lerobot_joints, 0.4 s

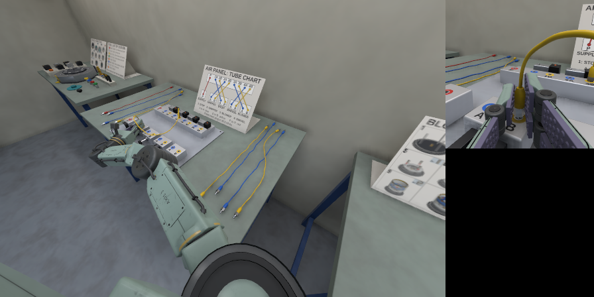R joints -49 90 -124 44 24 -83 -70, 733 649 900, 100 9 0, 9 -100 4, 11. Torso joints 621. Base. Camera 233 24 1355, 69 22 -69, 30 -95 0
{"j1.pos": -49.1, "j2.pos": 90.5, "j3.pos": -124.1, "j4.pos": 43.5, "j5.pos": 23.6, "j6.pos": -82.6, "j7.pos": -69.7, "grip.pos": 9, "t1.pos": 620.9, "forward.pos": 0.0, "left.pos": 0.0, "turn_left.pos": 0.0}

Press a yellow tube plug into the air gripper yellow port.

{"j1.pos": -49.9, "j2.pos": 88.5, "j3.pos": -124.1, "j4.pos": 41.0, "j5.pos": 23.5, "j6.pos": -81.2, "j7.pos": -69.6, "grip.pos": 0, "t1.pos": 620.3, "forward.pos": -0.1, "left.pos": 0.2, "turn_left.pos": 0.0}
